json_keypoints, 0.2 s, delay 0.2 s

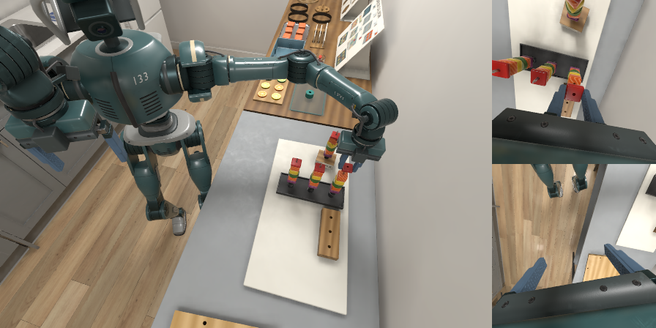R 417 -2 1292, 0 0 -100, 0 100 0, 110. L 391 619 1065, 0 0 -100, 44 90 0, 31. Base. Camera 742 250 1659, -57 9 -81, 18 98 -1
{"right": {"points": [416.8, -2.4, 1411.7, 416.7, -67.5, 1291.7, 416.8, 62.5, 1291.6]}, "left": {"points": [390.7, 619.0, 1185.3, 401.9, 641.8, 1065.3, 379.4, 596.4, 1065.3]}, "base": [0.0, 0.0, 0.000]}

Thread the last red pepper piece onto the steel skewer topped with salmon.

{"right": {"points": [416.6, -2.4, 1411.7, 416.6, -67.4, 1291.8, 416.6, 62.6, 1291.7]}, "left": {"points": [390.5, 618.9, 1158.5, 401.0, 640.0, 1038.6, 380.1, 598.0, 1038.5]}, "base": [0.0, -0.2, 0.000]}
